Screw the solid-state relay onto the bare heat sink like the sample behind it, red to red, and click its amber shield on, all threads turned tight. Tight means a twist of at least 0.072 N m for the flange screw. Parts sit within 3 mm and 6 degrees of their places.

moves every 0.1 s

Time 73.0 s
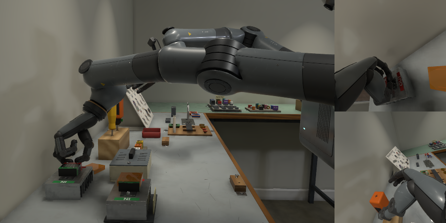C509 R468516521418557504505500600080t517498624i528594624m506595624r483596621e577474541 L439561434509596473596500529000t517465607i525447609m506456569r487459561e527499398

L502500501
hold
L500501500
hold
L500501500
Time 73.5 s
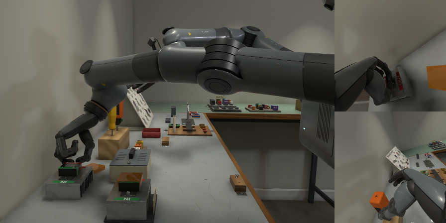C509 R468516521418557504505500600080t517498624i528594624m506595624r483596621e577474541 L439561434508596473596500529000t517465607i525447609m506456569r487459561e527499398

hold
hold
hold
hold
L500501499
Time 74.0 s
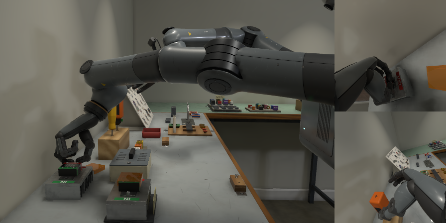C509 R468516521418557504505500600080t517498624i528594624m506595624r483596621e577474541 L439562434508596473596500529000t517465607i525447609m506456569r487459561e527499398

hold
hold
hold
L500500499
L500498499
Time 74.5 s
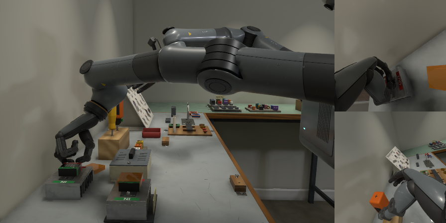C509 R468516521418557504505500600080t517498624i528594624m506595624r483596621e577474541 L439561434508596473596500529000t517465607i525447609m506456569r487459561e527499398

L499498499
L497499498
hold
L499501500
L500502500
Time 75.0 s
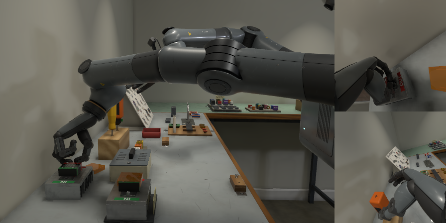C509 R468516521418557504505500600080t517498624i528594624m506595624r483596621e577474541 L438561433509596473596500529000t517465607i525447609m506456569r487459561e527500398

L500502500
hold
hold
L500500500
L500499500
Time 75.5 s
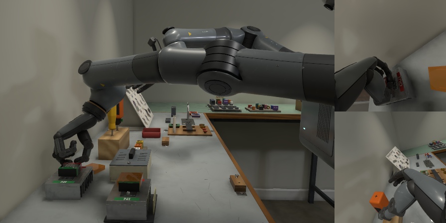C509 R468516521418557504505500600080t517498624i528594624m506595624r483596621e577474541 L438562433508596473596500529000t517465607i525447609m506456569r487459561e527500398

L501498502
L502499503
hold
L501501501
L500501500
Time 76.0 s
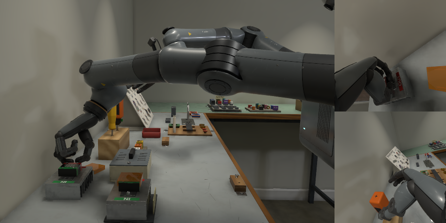C509 R468516521418557504505500600080t517498624i528594624m506595624r483596621e577474541 L439561434508596473596500529000t517465607i525447609m506456569r487459561e527500399

L500502500
hold
hold
hold
hold
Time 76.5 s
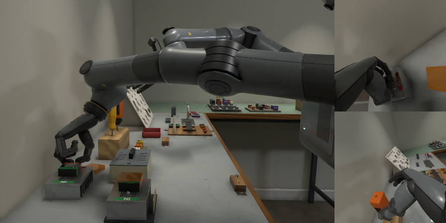C509 R468516521418557504505500600080t517498624i528594624m506595624r483596621e577474541 L439562434508596473596500529000t517465607i525447609m506456569r487459561e527500399

L500502499
L500503499
L500503499
hold
hold
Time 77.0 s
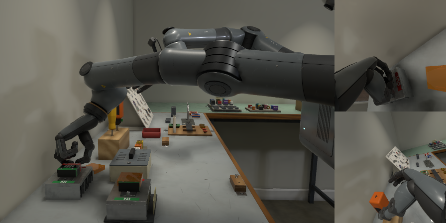C509 R468516521418557504505500600080t517498624i528594624m506595624r483596621e577474541 L439563434509596473596500529000t517465607i524447609m506456569r487459561e527500399

L500500500
hold
hold
L500500500
L500501500
hold
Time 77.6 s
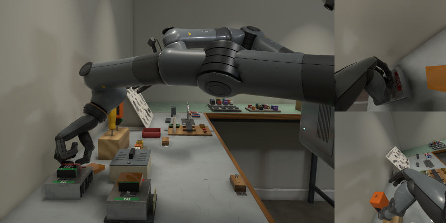C509 R468516521418557504505500600080t517498624i528594624m506595624r483596621e577474541 L439563434508596473596500529000t517465607i524447609m506456569r487459561e527501399

hold
L500498500
L500496500
L500491500
L501487500
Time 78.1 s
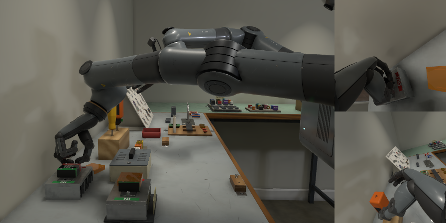C509 R468516521418557504505500600080t517498624i528594624m506595624r483596621e577474541 L439561434508596473596500529000t517465607i524447609m506456569r487459561e527500399

L500482500
L500481500
L500487499
hold
hold
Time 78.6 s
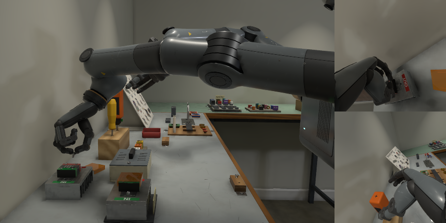C509 R468516521418557504505500600080t517498624i528594624m506595624r483596621e577474541 L439554434508596474596500529000t517465607i524447609m506456569r487459561e528496398

hold
hold
L507494499503495501500
L515488497507490502500
L524487496510485504500
L533490496511481506500
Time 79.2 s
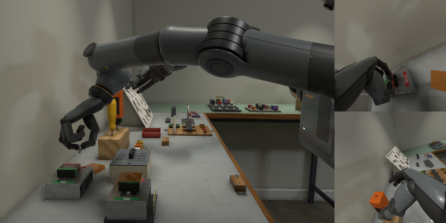C509 R468516521418557504505500600080t517498624i528594624m506595624r483596621e577474541 L445551434508598484591500542000t517465607i524447609m506456569r487459561e527489391

L541493499512480507500
L546494502512480507500
L551495504511480508500
L554497505509480508500
L555499505508481508500
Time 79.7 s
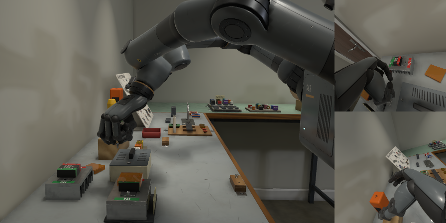C509 R468516521418557504505500600080t517498624i528594624m506595624r483596621e577474541 L470548436493600506569500572000t517465607i524447609m506456569r487459561e532475377

L555501504507481509500
L555503502506482509500e509484502
L556505501505483509500
L556507499505483509500
L555508498504483509500
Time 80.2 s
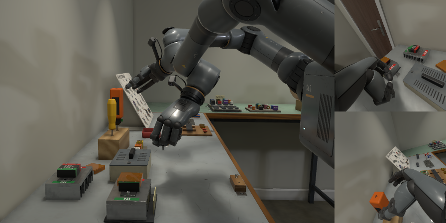C509 R468516521418557504505500600080t517498624i528594624m506595624r483596621e577474541 L499550438472595513542500591000t517465607i524447609m506456569r487459561e536467378

L554509496503483509500
L554511493502483509500
L554512492502484510500e504499527
L553513491501484510500e505501532
L552513490501484510500e504505534
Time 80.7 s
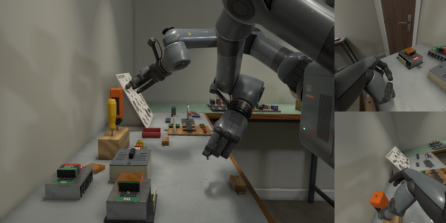C509 R468516521418557504505500600080t517498624i528594624m506595624r483596621e577474541 L528556434451587506512500599000t517465607i524447609m506456569r487459561e538466390

L550514490500484509500e504509536
L539516492500488507500
L525518495500492504500
L512518498500496501500
L504516499
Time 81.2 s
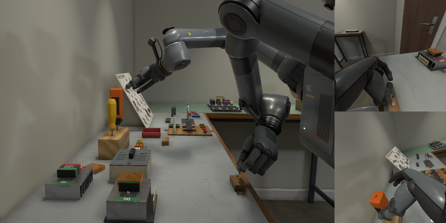C509 R468516521418557504505500600080t517498624i528594624m506595624r483596621e577474541 L545564430441581496493500600000t517465607i524447609m506456569r487459561e539471405

L501510500
L500503500500500500500
hold
hold
hold
L500502502
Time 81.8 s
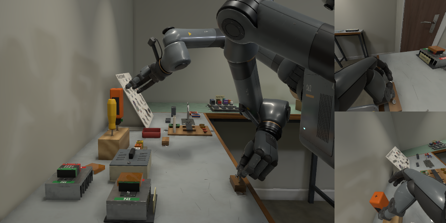C509 R468516521418557504505500600080t517498624i528594624m506595624r483596621e577474541 L545567430441581496493500600000t517465607i524447609m506456569r487459561e539473406

L500503504
L500504503
L500503501
L500502500
hold
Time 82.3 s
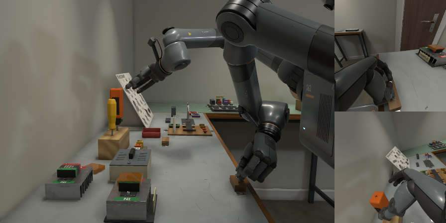C509 R468516521418557504505500600080t517498624i528594624m506595624r483596621e577474541 L545568431441581496493500600000t517465607i524447609m506456569r487459561e539474408

hold
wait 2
L500500499
L500501499
L500502499
L500502500
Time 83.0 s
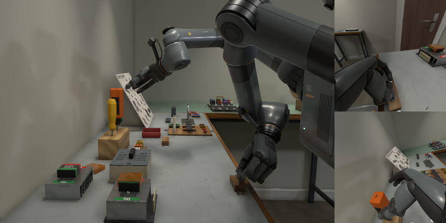C509 R468516521418557504505500600080t517498624i528594624m506595624r483596621e577474541 L545569431441581496493500600000t517465607i524447609m506456569r487459561e539475408

L500502500
L500502500
hold
hold
hold
L500500500
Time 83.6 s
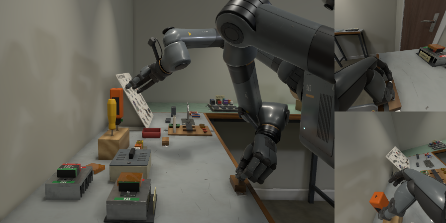C509 R468516521418557504505500600080t517498624i528594624m506595624r483596621e577474541 L545569431441581496493500600000t517466607i524447608m506456569r487459561e539475408

L500499500
L500498501
hold
L500500501
L500502501
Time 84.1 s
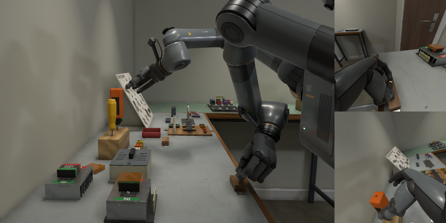C509 R468516521418557504505500600080t517498624i528594624m506595624r483596621e577474541 L545569432441581496493500600000t517465607i524447609m506456569r487459561e539475408

L500502500
L500502499
hold
hold
hold
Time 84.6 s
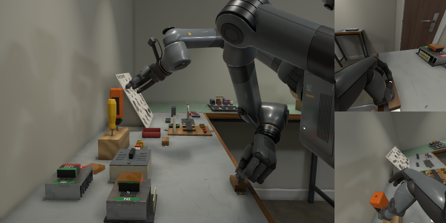C509 R468516521418557504505500600080t517498624i528594624m506595624r483596621e577474541 L545569432441581496493500600000t517466607i524447609m506456569r487459561e539475408

L500500500
hold
L501499499
hold
L500500499
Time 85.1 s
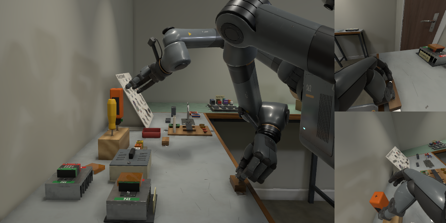C509 R468516521418557504505500600080t517498624i528594624m506595624r483596621e577474541 L545569432441581496493500600000t517465607i524447609m506456569r487459561e539475408

L500501500
L500502500
hold
hold
hold
hold
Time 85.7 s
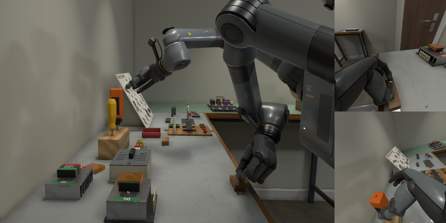C509 R468516521418557504505500600080t517498624i528594624m506595624r483596621e577474541 L545569432441581496493500600000t517466607i524447608m506456569r487459561e539475408

L500500499
L500498499
L500496500
L500495500
hold
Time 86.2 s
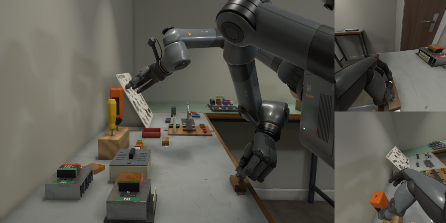C509 R468516521418557504505500600080t517498624i528594624m506595624r483596621e577474541 L545568432441581496493500600000t517465607i524447609m506456569r487459561e539474408

hold
hold
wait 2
L500499500500495500500
L501499501500490500500
L500500501500486500500
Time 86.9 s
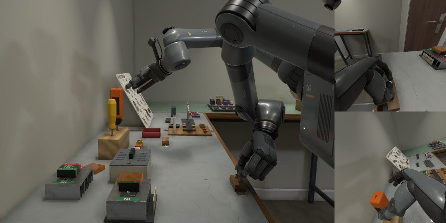C509 R468516521418557504505500600080t517498624i528594624m506595624r483596621e577474541 L545567432442581492486500599000t517465607i524447609m506456569r487459561e539475407

L500500501500484500500
L500499501500483500500
L500499501500483500500
L500499501500483500500
L500500501500483500500
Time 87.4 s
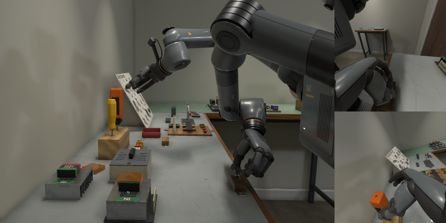C509 R468516521418557504505500600080t517498624i528594624m506595624r483596621e577474541 L546567431449581472452500588000t517465607i524447609m506456569r487459561e536479406

L499500501500483500500
L499500501500483500500
L500500501500483500500
L500500501500484501500
L499500501499483501500
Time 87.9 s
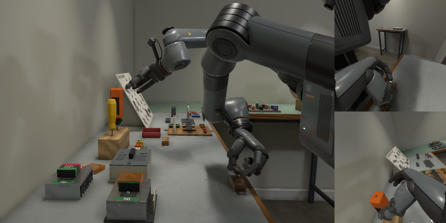C509 R468516521418557504505500600080t517498624i528594624m506595624r483596621e577474541 L546567431460581457427500568000t517465607i524447609m506456569r487459561e533482403

L499500501500483500500
L499500501500483500500
L499501500500483500500
L499501501500483500500
L499501501500484500500
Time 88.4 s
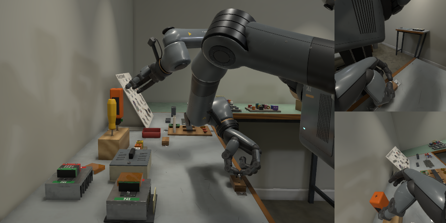C509 R468516521418557504505500600080t517498624i528594624m506595624r483596621e577474541 L546567432476581446409500541000t517465607i524447609m506456569r487459561e530486399

L500501500500486500500
L500500500500488500500
L499500500500493500500
L500500500
hold
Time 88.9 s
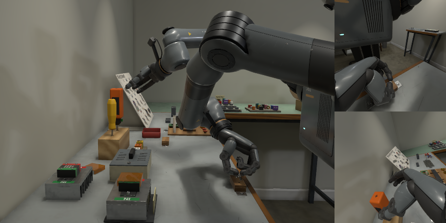C509 R468516521418557504505500600080t517498624i528594624m506595624r483596621e577474541 L546568431484581443404500527000t517465607i524447609m506456569r487459561e529487396

hold
hold
L500500500501500504500
L500501500503500508500
L501501499504500511500
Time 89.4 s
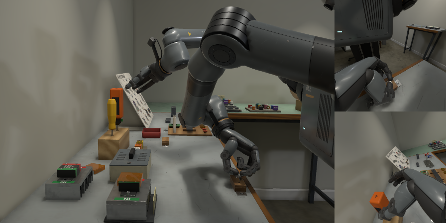C509 R468516521418557504505500600080t517498624i528594624m506595624r483596621e577474541 L546568432477581446404492527000t517465607i524447609m506456569r487459561e529486395

L501500499504500512500
L501502500503500511500
L500503500502500509500
L500502500
L500500500501500501500
